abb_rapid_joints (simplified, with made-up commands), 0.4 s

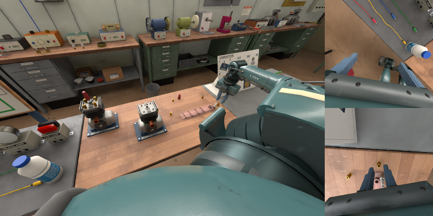R joints 121 109 -123 83 -99 85 -110, 255 -660 52, 1 0 -100, -100 4 -1, 25. L joints 122 76 -103 106 -77 105 -137, 390 391 259, -1 0 -100, 21 -98 0, 110. Torso joints 262. Base. Head -40 45. Camera 91 -52 496, 54 -46 -71, -64 -77 0
T_ROB_R: MoveAbsJ [121.0,108.7,-123.4,83.2,-98.9,84.5,-110.1], v10, fine, tool0;
T_ROB_R: g_MoveTo 25.3;
T_ROB_L: MoveAbsJ [121.6,75.6,-103.3,106.1,-77.3,104.8,-136.7], v10, fine, tool0;
T_ROB_L: g_MoveTo 110.0;
Set_torso [261.9];
Set_base [0.0,0.0,0.0];
Set_head [-40.1,45.0];

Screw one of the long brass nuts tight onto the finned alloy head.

T_ROB_R: MoveAbsJ [121.7,108.0,-128.7,81.9,-98.3,80.0,-85.0], v80, fine, tool0;
